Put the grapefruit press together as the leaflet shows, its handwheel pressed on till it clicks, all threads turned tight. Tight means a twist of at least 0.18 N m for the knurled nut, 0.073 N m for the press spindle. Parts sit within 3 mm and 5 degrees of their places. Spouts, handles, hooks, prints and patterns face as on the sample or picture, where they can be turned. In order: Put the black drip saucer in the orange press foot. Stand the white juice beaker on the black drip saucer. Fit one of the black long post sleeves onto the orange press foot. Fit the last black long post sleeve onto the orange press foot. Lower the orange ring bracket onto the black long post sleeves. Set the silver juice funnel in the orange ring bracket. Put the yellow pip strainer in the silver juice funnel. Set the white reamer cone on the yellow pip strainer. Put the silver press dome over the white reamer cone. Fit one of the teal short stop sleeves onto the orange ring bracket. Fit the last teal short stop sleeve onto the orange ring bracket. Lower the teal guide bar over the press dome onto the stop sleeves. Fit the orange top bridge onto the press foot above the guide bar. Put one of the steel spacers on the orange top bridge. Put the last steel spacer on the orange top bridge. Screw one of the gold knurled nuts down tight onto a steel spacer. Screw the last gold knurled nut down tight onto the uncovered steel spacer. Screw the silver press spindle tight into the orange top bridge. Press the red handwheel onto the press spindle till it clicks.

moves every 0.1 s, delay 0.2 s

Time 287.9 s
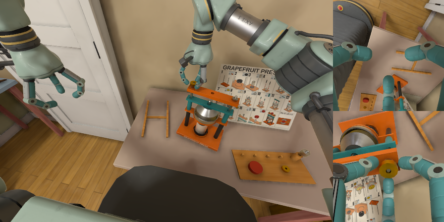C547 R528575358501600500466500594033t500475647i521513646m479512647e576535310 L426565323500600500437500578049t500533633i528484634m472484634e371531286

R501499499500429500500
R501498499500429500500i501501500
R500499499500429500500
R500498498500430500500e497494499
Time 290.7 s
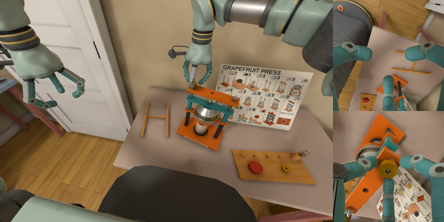C547 R528575358500600500538500592036t500474647i523513646m478513647e575517305 L426565323500600500437500578049t500533633i528484634m472484634e371531286

hold
hold
hold
R501500498
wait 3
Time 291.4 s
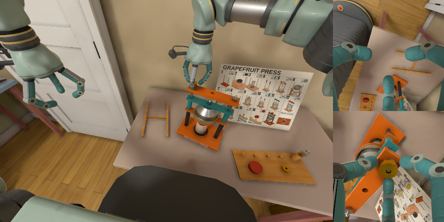C547 R528575358500600500538500593036t500474647i523513646m478513647e575518304 L426565323500600500437500578049t500533633i528484634m472484634e371531286

Rt500504500i497498500m504498500
Rt500505500m505497500
R500498498500501500500t500505500i496498500
R500498498500504500500t500505500i496498500m504498500
R500498498500520500500i496498500
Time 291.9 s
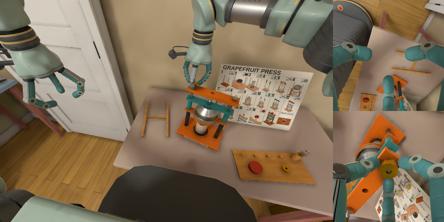C547 R528576358500600500538500593029t500478647i521512646m481511647e575518304 L426565323500600500437500578049t500533633i528484634m472484634e371531286

R501499498500539500500t500501499i499499500m502499499
R501499499500554500500t500505497i495497497m507495496e499507503
R501499499500558500500t500509496i490495495m512492494
R501499499500551500500t500510496i488494494m513491493
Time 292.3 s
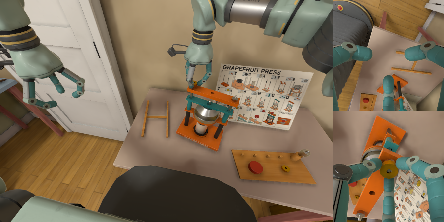C547 R527575358500600500554500584025t500480647i519510647m482511647e575518305 L426565323500600500437500578049t500533633i528484634m472484634e371531286

R501498498501543500500t500511495i487494494m514490492
R501498498501535500500
R501498499500531500500
R501498499500521500500
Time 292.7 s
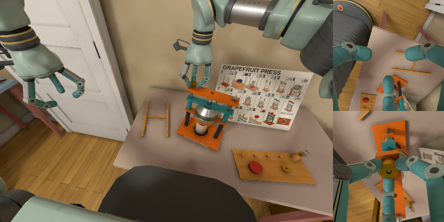C547 R528576358500600500594500533022t500481646i518510646m484510646e575519305 L426565323500600500437500578049t500533633i528484634m472484634e371531286

hold
Rt500511495i486494493m514489492
Rt500513494i484493492m516488490
Rt500515493i482492491m518487489
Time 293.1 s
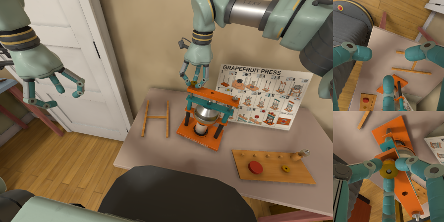C547 R528576358500600500599500511022t500481646i517509646m484510646e576520305 L426565323500600500437500578049t500533633i528484634m472484634e371531286

Ri481492490m519486488
R501498498500511500500
R501498498500530500500
R501498498500548500500
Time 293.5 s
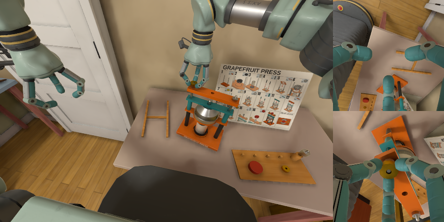C547 R528576358500600500599500511022t500481646i517510645m484510646e576520305 L426565323500600500437500578049t500533633i528484634m472484634e371531286

R501498498500558500500
R501498498500556500500
R501498498500548500500
R501498498500539500500e498507503
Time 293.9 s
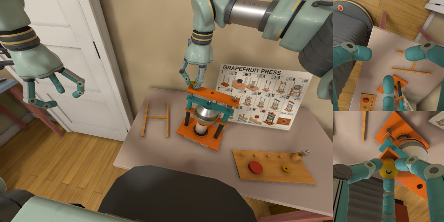C547 R528576358500600500592500460022t500481646i517509645m484510646e576520305 L426565323500600500437500578049t500533633i528484634m472484634e371531286

R501498498500534500500i479496490m517484488
R501498498500527500500m516483488
hold
Ri479497490m515483489
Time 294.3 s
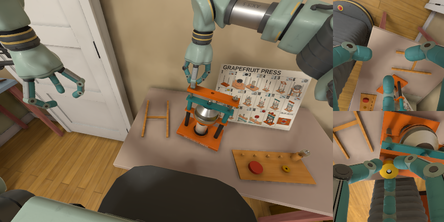C547 R528576358500600500564500423021t500482646i518507645m485511646e576522306 L426565323500600500437500578049t500533633i528484634m472484634e371531286

hold
hold
R502499498500513500500i479498490m514482489
R502499498500526500500
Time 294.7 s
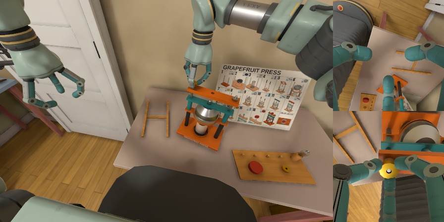C547 R528576358500600500556500417021t500482646i518508645m485511646e576522306 L426565323500600500437500578049t500533633i528484634m472484634e371531286

R501499498500535500500
R501499498500534500500
R501499498500524500500
hold
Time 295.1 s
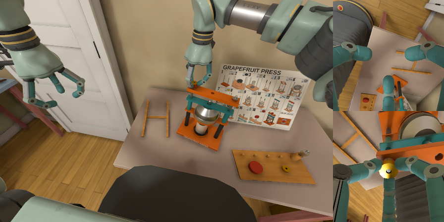C547 R528576358500600500532500405022t500481646i517509645m485510646e576523306 L426565323500600500437500578049t500533633i528484634m472484634e371531286

Ri478497490m514481489
hold
hold
R501499498500513500500t500516492i478498490m513479489
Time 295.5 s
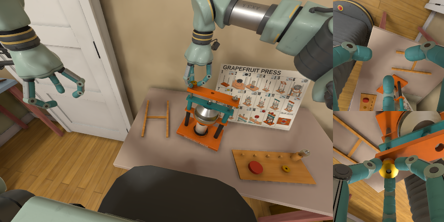C547 R528576358500600500518500402022t500481646i518508645m485511646e576523306 L426565323500600500437500578049t500533633i528484634m472484634e371531286

R501499498500526500500
R501499498500534500500
R501499498500534500500i482494491m515483489
R501499498500524500500i483492491m518488489
Ri483491491m520498492
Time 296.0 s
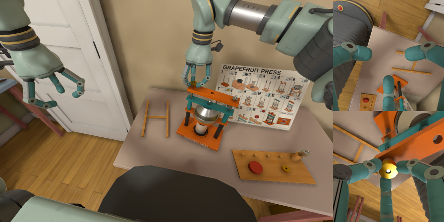C547 R528576358500600500496500400022t500481646i514513645m482505646e576524306 L426565323500600500437500578049t500533633i528484634m472484634e371531286

R501499497
Ri482491490m520498491
hold
Rt500514493m520498491
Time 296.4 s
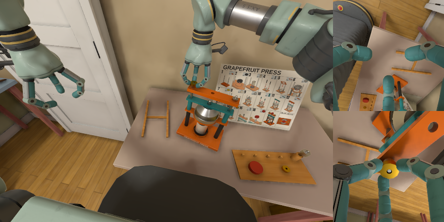C548 R528576358500600500476500403022t500482646i517511646m482502645e577524306 L426565323500600500437500578049t500533633i528484634m472484634e371531286

Rt500507497i490496496m510498496
Rt500499500i499500500m500499500
Rt500498500i501501500m499500500
R502499497500499500500t500498500i502502500m498501500
R501499498500487500500t500498500i503503500m498503500
R501499498500467500500t500496500i503502500m496506500
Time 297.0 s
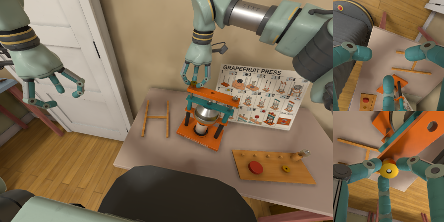C547 R528576358500600500475500403025t500480646i519511646m480502646e577524306 L426565323500600500437500578049t500533633i528484634m472484634e371531286

R501499499501448500500t500495500m496507500
R501499499501437500500t500497500m499508500
R501499499501445500500
R501498499500465500500i501500501m501503501
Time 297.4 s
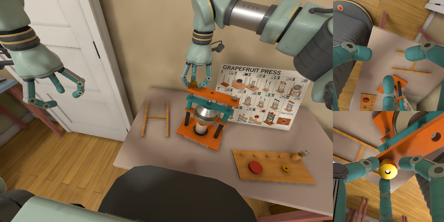C547 R528576358500600499495499400032t500476646i521513646m477506646e576523306 L426565323500600500437500578049t500533633i528484634m472484634e371531286

hold
hold
R501499498
hold
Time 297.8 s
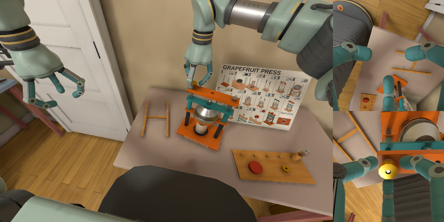C547 R528576358500600500551500414036t500474646i522514647m477513647e576522306 L426565323500600500437500578049t500533633i528484634m472484634e371531286

Rt500504500i496497500m504498500
Ri495497500m505498500
Rt500504501i495497500m505498500
Rt500504501i495497500m505498500
R501499498500503500500t500501499i499499499m502499499
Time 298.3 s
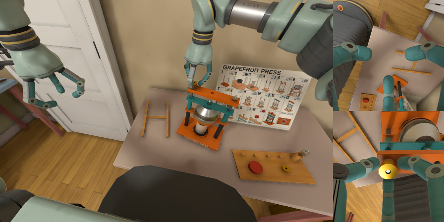C547 R528576358500600500551500414029t500478646i519511647m480511647e576522306 L426565323500600500437500578049t500533633i528484634m472484634e371531286

R501499498500514500500t500509496i489493494m512493494e498506503
R501499498500527500500t500515492i481489488m520489488
R501499499500533500500t500518491i477487486m522487486
R501498499501531500500t500518491i476488486m522486486
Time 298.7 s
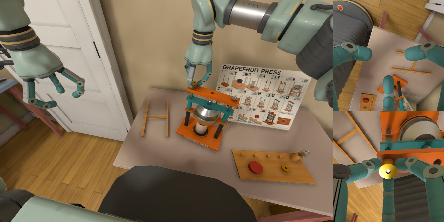C547 R528576358500600500544500410023t500480646i517509646m483510646e576522306 L426565323500600500437500578049t500533633i528484634m472484634e371531286

R501498499501521500500t500521489i471488482m524482483
Rm522479483
Ri471492482m522477482
Ri472494484m521477483
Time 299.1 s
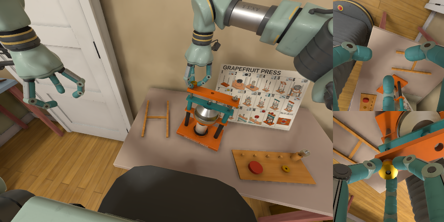C547 R528576358500600500513500401021t500481646i517505645m486514646e577524306 L426565323500600500437500578049t500533633i528484634m472484634e371531286

Rt500519490m520477483
Ri473495485m519476483
R500498498500504500500
R500498498500510500500t500518491i473497486m518475484
R500498498500517500500
R500498499500520500500i472498486m518474484
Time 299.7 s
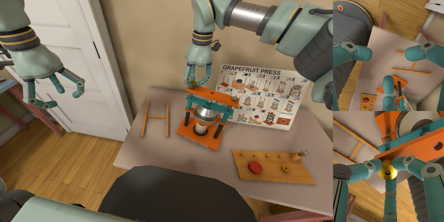C547 R528576358500600500511500401021t500481646i516505645m486513646e576524307 L426565323500600500437500578049t500533633i528484634m472484634e371531286

R499498499500518500500i472499486m517473484
Ri472501486
Ri473502487m515471484
Rt501518491i477496487m514471484
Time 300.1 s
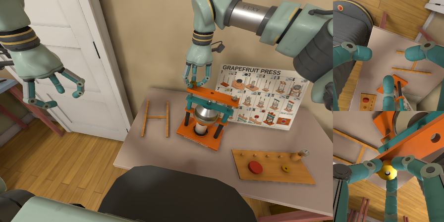C547 R528576358500600500492500400021t500481646i516504645m486515646e576524307 L426565323500600500437500578049t500533633i528484634m472484634e371531286

Rt501518491i479494488
hold
R500498500500502500500t501518491i480493489m513471485
R500498500500508500500
R500498500501514500500
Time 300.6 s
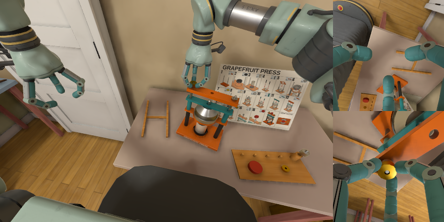C547 R528576358500600500488500401021t500480646i513511645m487514646e576524307 L426565323500600500437500578049t500533633i528484634m472484634e371531287

R501498500501519500500t501519491i488487492
R502499500500520500500i487484490m516480486
R503499498500515501500i492478491m515498494
Rt500514493i494475491m502515506
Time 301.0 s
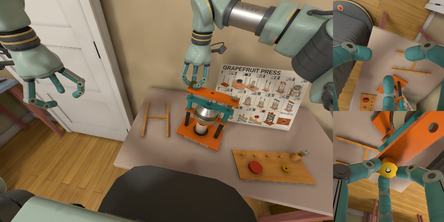C547 R527576358500600500477501403021t500481646i506518644m483495643e576525307 L426566323500600500437500578049t500533633i528484634m472484634e371531286

R502499497t500513494i496474492m500519508
Rt500512494i497473492m499521508
Ri497474493m500524508
Rt500510495i498476493m501524507
